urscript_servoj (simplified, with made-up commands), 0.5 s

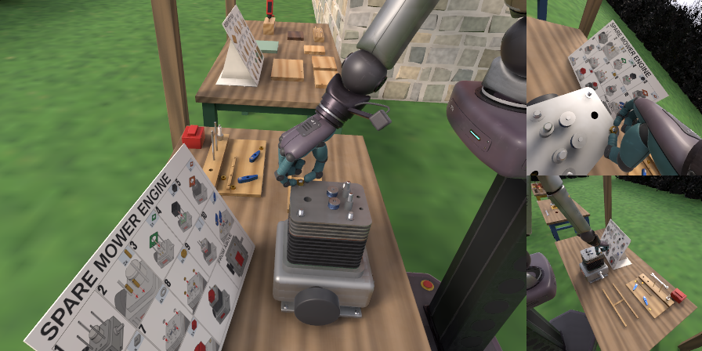R joints -26 36 -14 123 -40 -19 35, 480 139 213, -1 -1 -100, 91 42 -1, 6, tips 18 32 106, 18 62 108, 6 44 74, -10 40 66, -22 40 59. Torso joints 785. Base. Camera 527 687 628, 4 -81 -59, -100 -6 3
servoj([-0.4622, 0.6296, -0.2493, 2.1434, -0.6948, -0.3315, 0.6119])
rq_move(238)
set_thumb([0.018, 0.032, 0.106])
set_index([0.018, 0.062, 0.108])
set_middle([0.006, 0.044, 0.074])
set_ring([-0.010, 0.040, 0.066])
set_little([-0.022, 0.040, 0.059])
set_torso([0.785])
set_base([0.000, 0.000, 0.0000])

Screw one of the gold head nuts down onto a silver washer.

servoj([-0.1848, 0.7251, -0.1462, 1.8776, -1.9132, -0.7628, 0.8436])
set_thumb([0.018, 0.031, 0.107])
set_ring([-0.010, 0.040, 0.065])
set_little([-0.021, 0.039, 0.060])
set_base([0.000, 0.000, -0.0001])
